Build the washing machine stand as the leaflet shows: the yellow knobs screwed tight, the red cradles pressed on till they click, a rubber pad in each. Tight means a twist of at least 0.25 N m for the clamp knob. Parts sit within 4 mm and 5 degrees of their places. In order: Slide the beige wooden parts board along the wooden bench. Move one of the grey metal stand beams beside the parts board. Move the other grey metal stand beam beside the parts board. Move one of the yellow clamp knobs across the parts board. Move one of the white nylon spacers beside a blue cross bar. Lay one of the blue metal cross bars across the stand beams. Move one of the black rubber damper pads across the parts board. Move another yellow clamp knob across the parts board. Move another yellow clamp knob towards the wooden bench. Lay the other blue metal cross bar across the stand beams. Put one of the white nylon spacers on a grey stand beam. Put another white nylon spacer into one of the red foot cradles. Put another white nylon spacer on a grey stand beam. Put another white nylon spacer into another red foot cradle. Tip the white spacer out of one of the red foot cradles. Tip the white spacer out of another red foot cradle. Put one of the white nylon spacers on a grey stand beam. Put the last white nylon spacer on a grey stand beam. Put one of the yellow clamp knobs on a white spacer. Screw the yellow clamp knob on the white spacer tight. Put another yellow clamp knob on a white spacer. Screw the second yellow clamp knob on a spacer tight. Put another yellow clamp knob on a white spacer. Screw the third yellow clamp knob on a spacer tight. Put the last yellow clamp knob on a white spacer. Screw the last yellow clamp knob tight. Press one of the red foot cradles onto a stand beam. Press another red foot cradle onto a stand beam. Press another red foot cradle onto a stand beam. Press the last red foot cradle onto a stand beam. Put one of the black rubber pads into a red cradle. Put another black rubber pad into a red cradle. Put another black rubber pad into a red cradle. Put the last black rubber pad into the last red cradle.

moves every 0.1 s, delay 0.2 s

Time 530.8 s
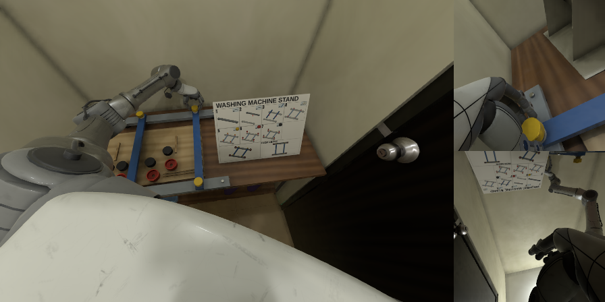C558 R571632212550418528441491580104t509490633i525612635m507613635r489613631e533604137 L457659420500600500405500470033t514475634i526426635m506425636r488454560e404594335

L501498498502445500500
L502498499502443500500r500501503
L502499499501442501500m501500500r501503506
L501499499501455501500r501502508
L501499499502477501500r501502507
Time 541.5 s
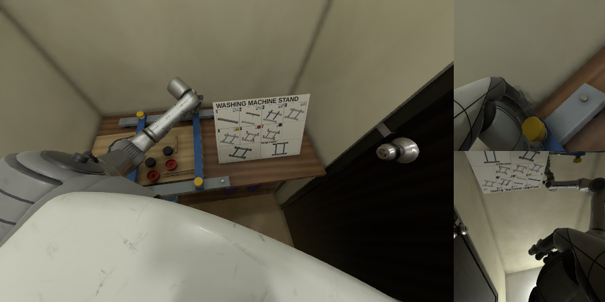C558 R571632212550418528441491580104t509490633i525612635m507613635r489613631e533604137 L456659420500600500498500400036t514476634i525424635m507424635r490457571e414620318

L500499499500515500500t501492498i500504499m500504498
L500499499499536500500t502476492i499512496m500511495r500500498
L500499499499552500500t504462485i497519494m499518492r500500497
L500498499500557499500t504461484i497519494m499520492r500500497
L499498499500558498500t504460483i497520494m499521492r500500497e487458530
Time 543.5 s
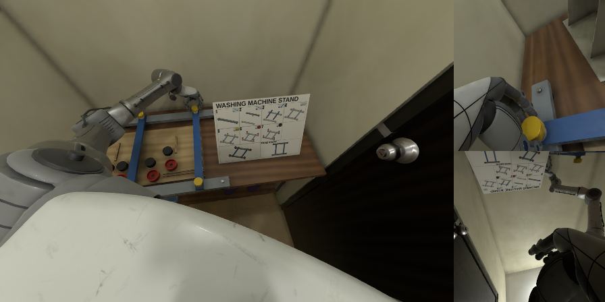C558 R571632212550418528441491580104t509490633i525612635m507613635r489613631e533604137 L456660420499600499417498444033t515474634i527425635m507424636r490456564e402598330

L502500499502443500500i499500500r500500504
L502499499502450501500r500500505
L501499499502471501500r500500506
L500500499501490501500
hold
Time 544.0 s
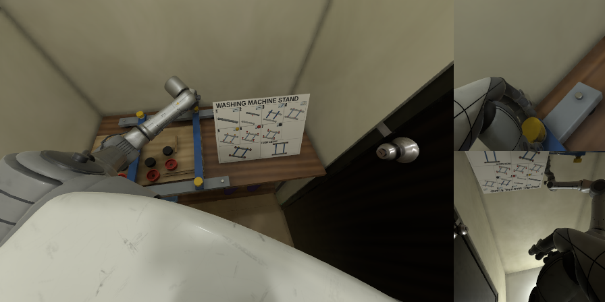C558 R571632212550418528441491580104t509490633i525612635m507613635r489613631e533604137 L457659420501600499495500400038t514477634i526422635m507422636r490457568e409616319

Lr500500501
hold
Li500501500m500502500
Lt501496500i500504500m500505500
L501499499500502500500i500505500m500506500
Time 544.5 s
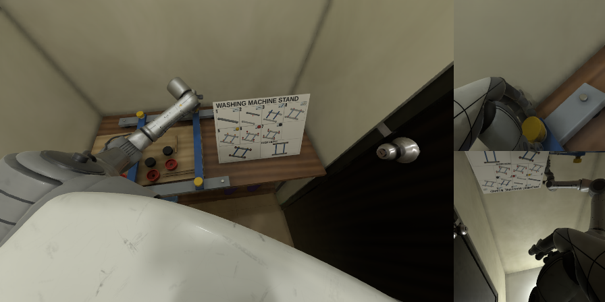C558 R571632212550418528441491580104t509490633i525612635m507613635r489613631e533604137 L456659420500600500498500400038t514477634i526422635m507422636r490457571e412618319

L501499499500503500500i500505500m500506500
L500498499500504500500t500501500i500502500m500501499
L500499499500520500500t501487497i499505498m500506497r500500499
L501499498500542500500t503471491i498513496m499514494r500500497
L500499498500554500500t505458482i497520493m499520491
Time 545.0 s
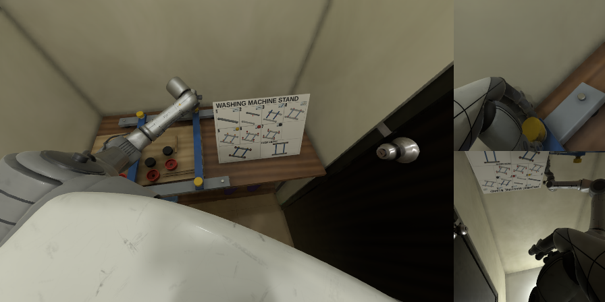C558 R571632212550418528441491580104t509490633i525612635m507613635r489613631e533604137 L457659420500600500492500400032t514475634i526427636m507427636r490457571e411617319

L500499498499556499500t504460483r500500497
L500498499499556499500t504461483i498521493m500520491r500500497e496461530
L500498499499556499500t504462484m500520492r500500497
L501498499500542499500t503464485i497520493m499519492r500500497
L502497498500521499500t503467488i497518495m499517493r500499497
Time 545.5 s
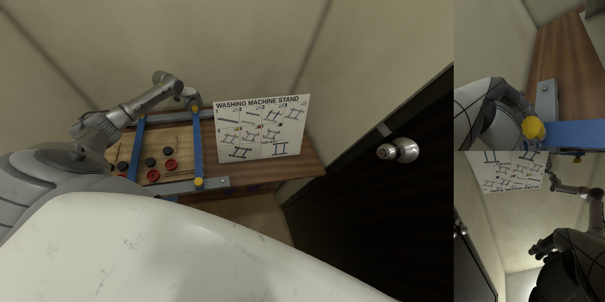C558 R571632212549418528441491580104t509490633i525612635m507613635r489613631e533604137 L456660420499600500415499448027t515471633i526427635m507428635r490457566e400599328

Lt502471490i497515496m499515495r500499497
Lt502474491i498514496m500513495
Lt501477493i498513496m500512495r500499498
Lt500489498i499506499m500506498r500499500
L501498498500499500500t500499500i501500500m500501500r500500501
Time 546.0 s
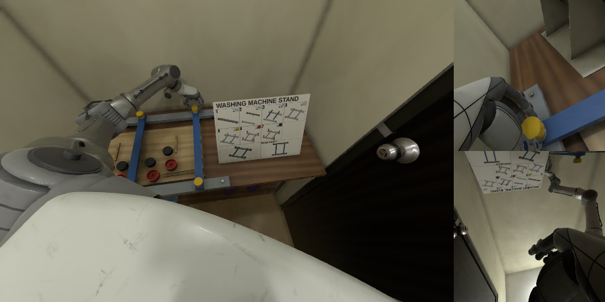C558 R571632212549418528441491580104t509490633i525612635m507613635r489613631e533604137 L457659420500600500404500474028t515472633i525427635m506428635r490456562e405595335

L500498498500498500500t500499500i500499500m500499500
L500498499500497500500t500499500i500499500r500501501
L500499499500484500500t500500499i500499500m500499500
L501500498500464501500i500499500m500499500e485520475
L501499498500449501500t499504499i500495500m500495500r500500501e490534466
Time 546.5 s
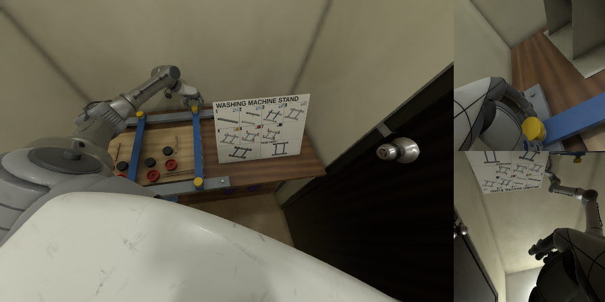C558 R571632212550418528441491580104t509490633i525612635m507613635r489613631e533604137 L456659420500600500405500469032t514474634i526426635m506427636r490456563e405595334

L501498498501443500500i500495500m501495499r500501504
L501498499502442500500t500502501i500497500r500501506
L502499499502441500500i499500500m501500500r500500506
L502499500502453501500t500499501i500502500
L502499499502475501500t500499500r500500502
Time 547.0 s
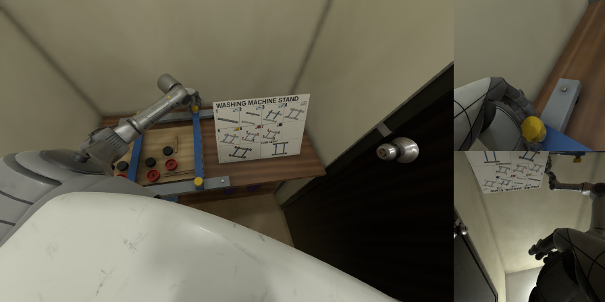C558 R571632213550418528441491580104t509490633i525612635m507613635r489613631e533604137 L456659420500600498467498406041t514478634i526421636m507421635r490457568e404610322

Li500501500
Lr500500501
hold
L500499499500501501500t500497500i500504500m500504500
L501499499500502501500t501496500i500505500m500505500
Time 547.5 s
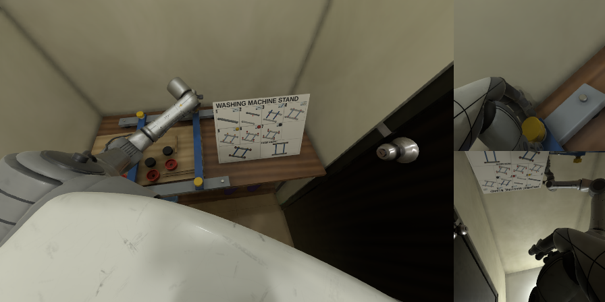C558 R571632213550418528441491580104t509490633i525612635m507613635r489613631e533604137 L457659420500600500499500400038t514476634i525422636m507422635r490457571e412618318

L501499499500502500500t501496500i500505500m500505500
L500499499500502500500t501496500i500500499m499500500
L500499499500515500500t501486497i499508498m499507497r500500499
L500499499500536500500t503470490i498516495m499515494r500500497
L500499499500551500500t505459482i497522493m500521491
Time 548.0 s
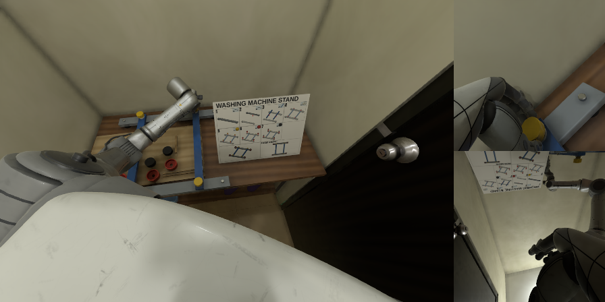C558 R571632212550418528441491580104t509490633i525612635m507613635r489613631e533604137 L457659420500600500494500400032t515474634i526425635m506425636r490456571e412618319

L499499499499556499500t504460483r500500497e474458522
L499499500499556499500t504460482m500521491r500500497
L499499500499556499500t504461484r500500497
L500498500500548499500t503466486i498518495m499519493r500500497
L501498500500528498500t503469488i498517495m499517493r500499497
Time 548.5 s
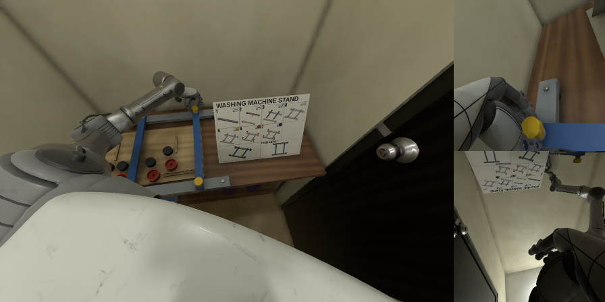C558 R571632213549418528441491580104t509490633i525612635m507613635r489613631e533604137 L457660420498600500418499443028t515471634i525428635m507427635r490456566e401601327

Lt502471489i498515496m499516494r500499497
Lt502472491i498513497m499514495r500499497
Lt502474491
Lt501484496i499508498m500509497
L501498499500499501500t500497499i500501499m500502499r500500501
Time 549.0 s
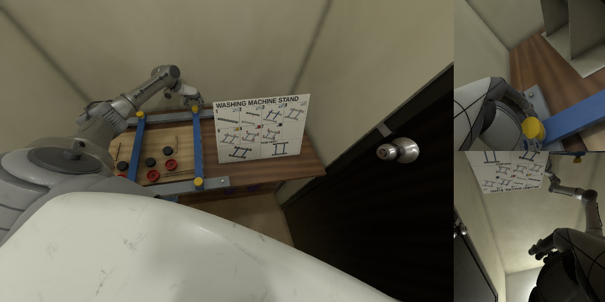C558 R571632213549418528441491580104t509490633i525612635m507613635r489613631e533604137 L457660420500600500404500474028t515471634i526428635m507426635r490455562e405595335

L501498499500498501500t500501500i500500499m501500500
L500498499500498500500i500499500m500499500
L500499499500490500500m500499500
L500499499500470501500t500500499i499499500m500499500e484513480
L500499498500453501500t500503500i499496500m500496500e487531467
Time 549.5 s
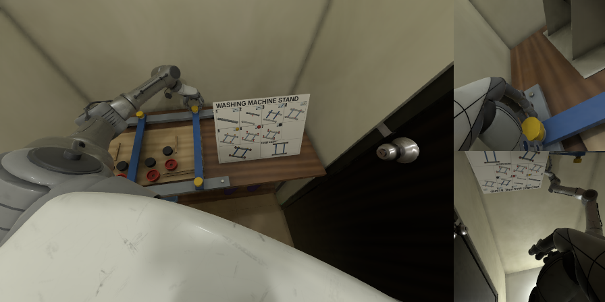C558 R571632212550418528441491580104t509490633i525612635m507613635r489613631e533604137 L456659420500600499404500470032t515474634i527426635m507425635r490455562e405595335

L501499498501445500500t499504500i499496500
L502499498502442500500t500503500i500497500e516546469
L502498499502441500500i500500499m500501500r500501504
L502499499502447501500i500501500r500501506
L502499499502468501500t500499501r500501506
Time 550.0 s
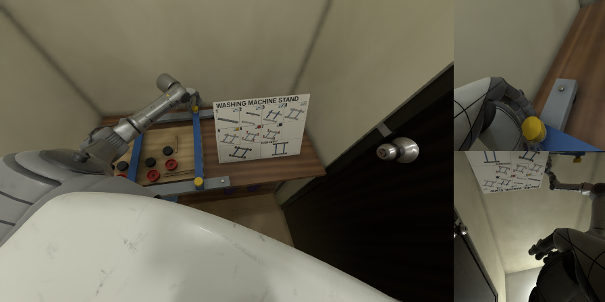C558 R571632213550418528441491580104t509490633i525612635m507613635r489613631e533604137 L457659420500600498461499408040t514477634i526422635m507421635r490455562e404609322

L501500499r500501505
hold
hold
L501499499500501501500t500497500i500502500m500503500
L501499499500502501500t501494500i500505500m500505500
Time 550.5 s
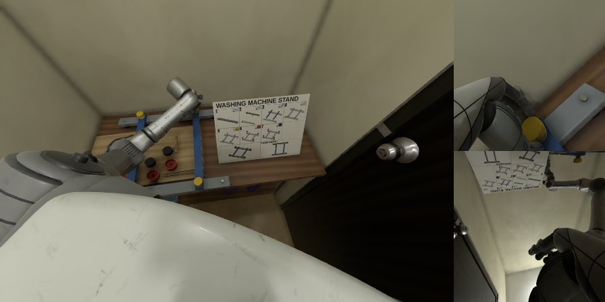C558 R571632212550418528441491580104t509490633i525612635m507613635r489613631e533604137 L456659420500600500498500400038t514476634i526423635m507422635r490457571e413619318

L501499499500503500500t501494500m500505500
L500499499500506500500t500499500i500505500m500505500
L500499499500525500500t501491498i499503499m499504499
L501499499499545500500t502475493i498510497m499510496r500499498
L500499498499556500500t504462486i497516495m499516493r500500497
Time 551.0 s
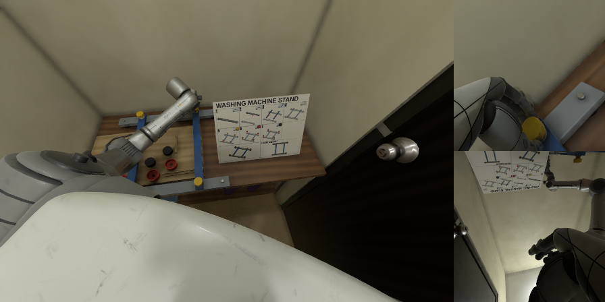C558 R571632213550418528441491580104t509490633i525612635m507613635r489613631e533604137 L456659420500600500490500401031t514474635i526427636m507427636r490457571e412618318

L500499499499558499500t504465486r500500497
L500499499499557499500t503466487i498517495r500500497
L500498499499554498500t503469488r500500497
L501498499500537498500t502470489i499516495m500514494r500500497
Lt502472491i498515496m500513495r500500497
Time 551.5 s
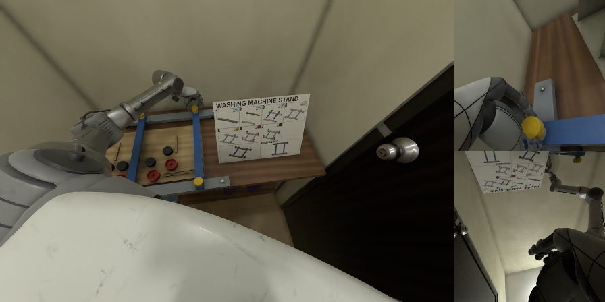C558 R571632212549418528441491580104t509490633i525612635m507613635r489613631e533604137 L456660420498600500412498452027t515471634i525427635m506428635r490457567e401599329

Lt502474492i498513497m500512496r500499497
Lt501475492m500511496r500499497
L501498499t501480494i499510497m500509496
Lt500492499i500504499m500504499r500500501
L501498498500499500500t500501500i500499500m500500499r500501502
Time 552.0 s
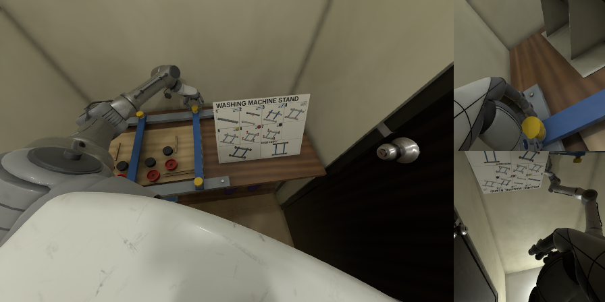C558 R571632212549418528441491580104t509490633i525612635m507613635r489613631e533604137 L456660420500600500404500473028t515471634i525427636m506428635r490456562e405595335

L501498498500498500500m500499500
L500498499500495500500i500499500m500499500
L500499499500478501500t500500499i500499500m500499500e488510485
L501499498500459501500t500501500i500497500m500497500e485524472
L501499497501447500500t499503500i500495500m500496500e495539464
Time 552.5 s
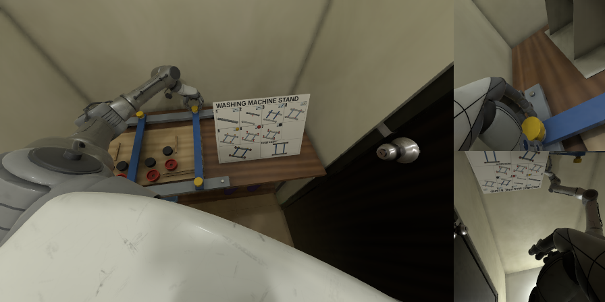C558 R571632212550418528441491580104t509490633i525612635m507613635r489613631e533604137 L456659420500600500406499467032t515474634i526425636m506426635r490457563e405595334

L501498498502442500500t499503500
L502499499502441500500t500502500i500499500
L502499500502443500500i500502500r500500503
L502499500502460501500r500500505
L501499499501482502500t500499500r500500506
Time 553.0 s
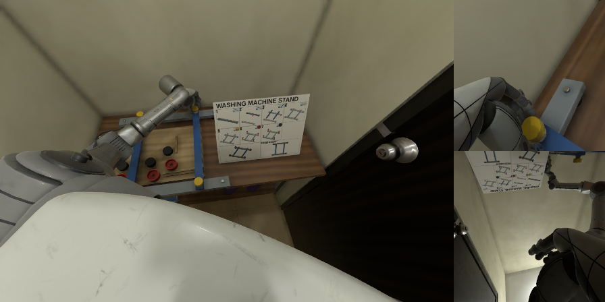C558 R571632213550418528441491580104t509490633i525612635m507613635r489613631e533604137 L457660420501600499473499404040t514477634i526421636m506422635r490457564e406613320

hold
L499500498500499501500r500500503
hold
L501499499
Lt500499500i500502500m501501500
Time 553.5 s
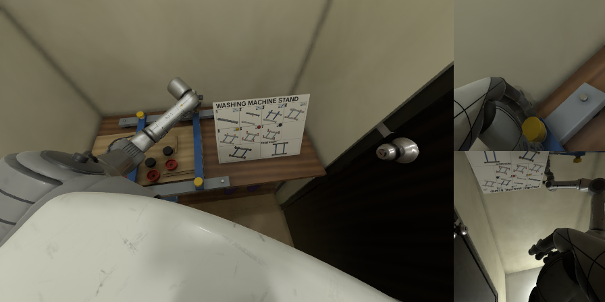C558 R571632212550418528441491580104t509490633i525612635m507613635r489613631e533604137 L456660420500600500499500400038t514476634i526423636m506422635r490457571e414619318

L501499499500501500500t501496500i500505500m501504500
L500499499500502500500t501495500i500506500m500505500
L500499499500503500500t501495500i500506500m500505500
L500499499500504500500t500496499i499503499m500502499
L500499498500520500500t502479494i498511496m500509496r500500498
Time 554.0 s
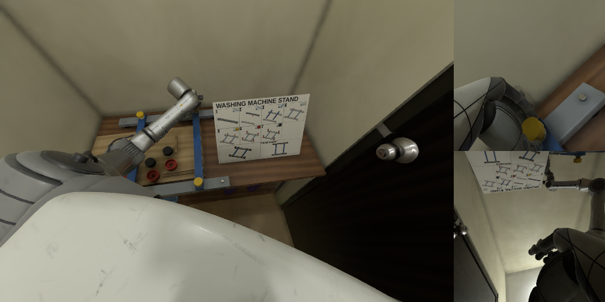C558 R571632212550418528441491580104t509490633i525612635m507613635r489613631e533604137 L456660420500600500497500400032t515474634i526426636m507425636r490457571e414619318

L500499498500542500500t504465487i497518494m499516493r500500497
L499499499500555499500t504460483i497520493m499519492r500500497
L499499499500558499500t504460483i497521493r500500497e476458525
L499499500499558499500t504460483m499520492r500500497
L499498501499557499500t504462484m499519492r500500497
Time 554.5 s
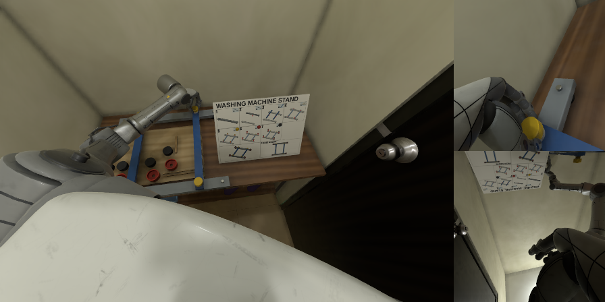C558 R571632213549418528441491580104t509490633i525612635m507613635r489613631e533604137 L457660420499600499441499419027t515471633i525428635m507426634r490457568e404610322

L500498501500540498500t503466486i498519494m500518493r500500497
L501497500500519499500t502468488i498518495m500516494r500499497
Lt502470489i498516495m500515495r500499497
Lt502473490i498515495m500514495
L501498500t501477493i498512497m500512496
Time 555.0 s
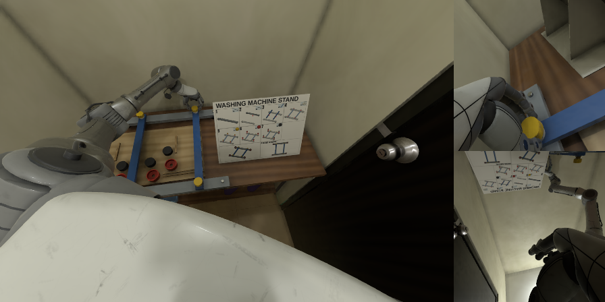C558 R571632212550418528441491580104t509490633i525612635m507613635r489613631e533604137 L456660420499600500403499474028t515471634i526428635m506426635r490456563e406596334

L501498500500499500500t500490498i499505499m500505499
L501498500500498500500t500499500i499500500m499500500r500500501
L500498500500497500500t500500499i500499500m499499500
L500498500500496500500
L500499500500480500500t500500499i500499500m500499500
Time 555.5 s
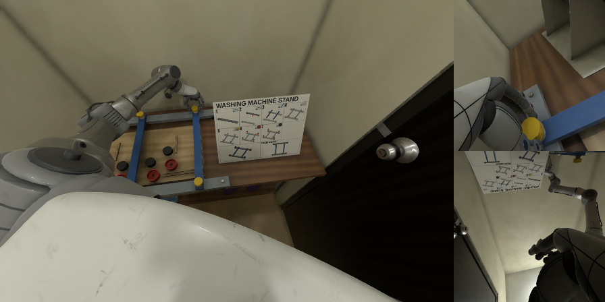C558 R571632213550418528441491580104t509490633i525612635m507613635r489613631e533604137 L456660420500600499404499472031t515473634i526427636m506425635r490456562e406596335

L500499499501460501500t500501500i500498500m500498500
L500499498501448500500t499503500i499496499m500496499e485528467
L502498497502445500500m500498499
L503498498502444500500i500498500m501500500r500500501
L503499499502443501500i500500501r500501504
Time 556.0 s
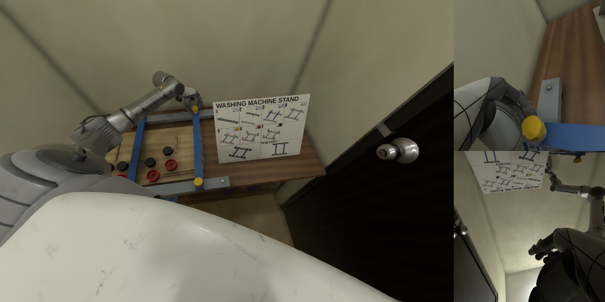C558 R571632212549418528441491580104t509490633i525612635m507613635r489613631e533604137 L456660420500600498434498425037t514475633i526423635m506422635r490456563e401602326

L502499500501456501500t500500501r500501506
L501499499501477501500i500501500r500501506
L500499499
Lr500500502
Lt500499500i500501500r500500502
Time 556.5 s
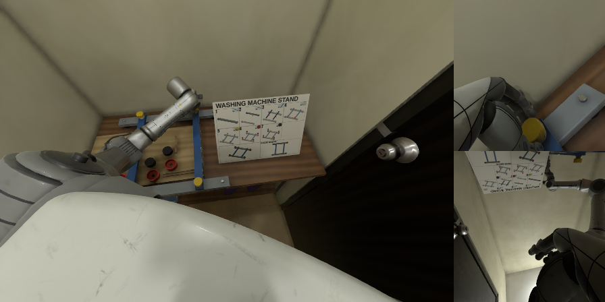C558 R571632212550418528441491580104t509490633i525612635m507613635r489613631e532604137 L456659420500600499498499400038t514477634i526422636m507422635r490457569e411617319

L500499499500501500500t501496500i500504500m500503500
L501499499500502500500t501495500i500505500m500504500
L500499499500502500500t501495500i500506500m500504500
L500499499500503500500t500500499i500505500m500504500
L500499499500517500500t500498499i500502499m499500500
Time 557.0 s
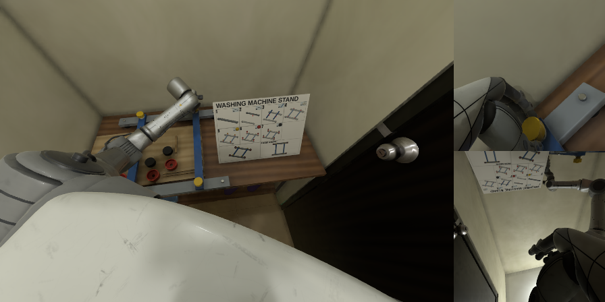C558 R571632213550418528441491580104t509490633i525612635m507613635r489613631e533604137 L456660420500600500497500400032t514474635i526426636m507425635r490457572e412617319

L501499499500538500500t502481495i498509497m499507497r500499498
L501499498500552500500t504466489i497516495m499513495r500500497
L500499498500556499500t505457482i497521493m500518492r500500497
L499499499499556499500t505459482i497522492m500518492r500500497e491460529
L500499499499556499500t504460483r500500497
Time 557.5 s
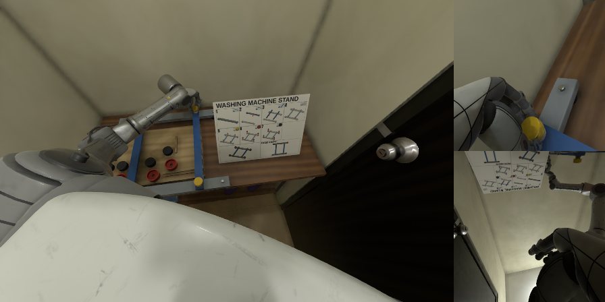C558 R571632213549418528441491580104t509490633i525612635m507613635r489613631e533604137 L457660420498600500445499417028t515471634i525427635m506428634r490457569e403609322

L501498499500546499500t504464485i497522493m499517493r500500497
L502498499500525498500t503467487i498520493m500515494r500500497
L501498499499508499500t502469489i498518494m500513495r500500497
Lt502472490i498517495m500512496r500499497
L501498498t501474491i498516495m500511496r500499497
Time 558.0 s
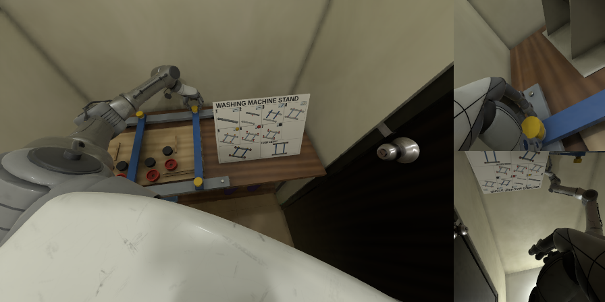C558 R571632212550418528441491580104t509490633i525612635m507613635r489613631e533603136 L456660420500600500404500473027t515471634i526427635m506428634r490457565e404595334

Lt501475492i498515496
Lt501480494i499512497m500509497
Lt500492498i499505499m500503499r500500501
L501498498500499500500t500499500i500499500m499500500
L501498498500498500500t500500499m500499500
L501498499501495500500t500500499i500499500m500499500
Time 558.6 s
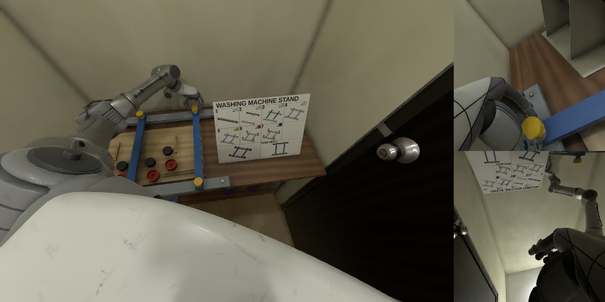C558 R571632212550418528441491580104t509490633i525612635m507613635r489613631e533603136 L456659420500600499404500473029t515472634i526427636m506427635r490456562e405594335

L500499499500478501500i500499500m500499500
L500500498500459501500t500501500i500497500m500497500e486525471
L501499497501447500500t500503500i500496500m500496500
L502498498502442500500e508544467
L502498500502441500500
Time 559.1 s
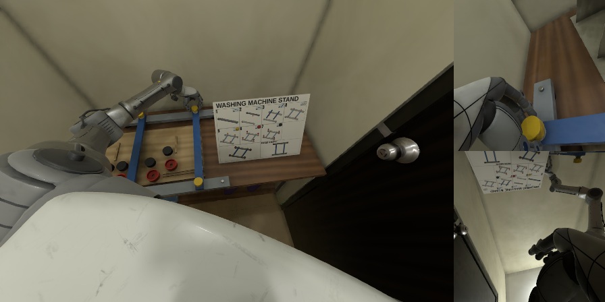C558 R571632212549418528441491580104t509490633i525612635m507613635r489613631e533604137 L456660420499600498422498438035t515475633i526423636m506424635r490456562e401599329

L502499500502442500500i500501500r500501504
L501499500502460501500t500500501m501501500r500501506
L501499499501482502500r500501506
Lr500500505
hold
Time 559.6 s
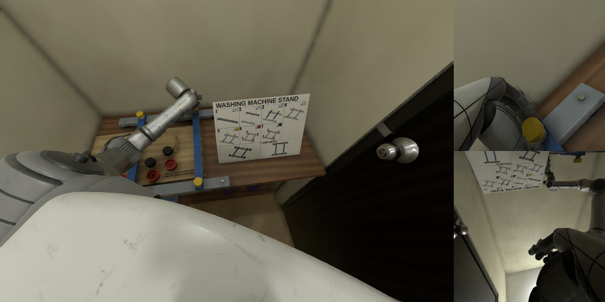C558 R571632212550418528441491580104t509490633i525612635m507613635r489613631e532604137 L456659420501600500497500400038t514477634i526422636m507422635r490457567e411618318

Lt500499500i500502500
Lt501496500i500505500m500504500
L501499499500502500500t501495500i500506500
Lt501495500i500503500m500504500
L500499499500504500500t500496499i499503499m500501499
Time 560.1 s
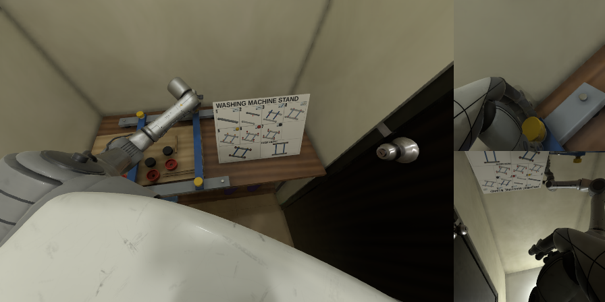C558 R571632212550418528441491580104t509490633i525612635m507613635r489613631e533604137 L456659420500600500498500400034t514475634i526425636m507425635r490457571e413618319

L500499498500521500500t502479494i498511497m499509497r500500498
L500499498500542500500t504465487i497519494m499516494r500500497
L499499499500554499500t505459483i497522493m499520492r500500497
L499499500500556499500t504460483r500500497
L499499500499555499500t504461483r500500497e495461530
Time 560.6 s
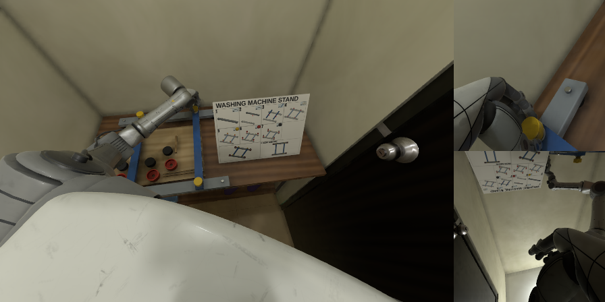C558 R571632213550418528441491580104t509490633i525612635m507613635r489613631e533604137 L457660420499600499459499409028t515471634i525428635m506427635r490456569e406613320

L499499500499555499500t504462484i498520493r500500497
L500498500500543499500t503466487i498518494m500517494r500500497
L501498500500522499500t502470489i498517495m500515495r500499497
Lt502472490i498515495m500514495r500499497
Lt501474491i498514496m500513495
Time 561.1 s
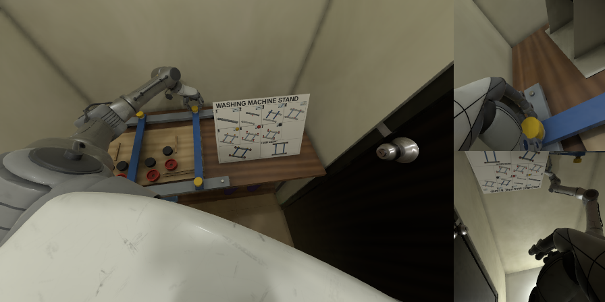C558 R571632212550418528441491580104t509490633i525612635m507613635r489613631e533604137 L456660420499600500404499472028t515471634i526428635m506427635r490456564e404596334

Lt501477493i498512497m500512496r499499498
L500498500500499500500t500489497i499506498m500506498r500499500
L500498500500498500500t500499500i500501500m499500500r500500501
L500498500500498500500t500500499i500499500m500499500
L500498500500497500500t500499500r500501501
L500499500500484501500t500499500i500499500m500499500
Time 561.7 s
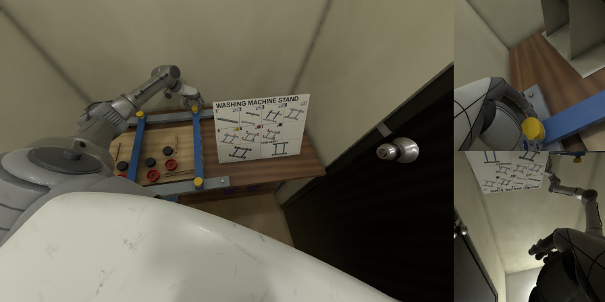C558 R571632212550418528441491580104t509490633i525612635m507613635r489613631e533604137 L456660420500600500404500473030t515473634i526427635m506426635r489455562e405595335

L500500499500464501500t500501500i500499500m500499500e483518475
L500499498501450500500t499503500i499496500m500496500e489534465
L501498497502443499500m500497500
L502498498502441500500m500499500
L503499499502441501500i500500499r500501504
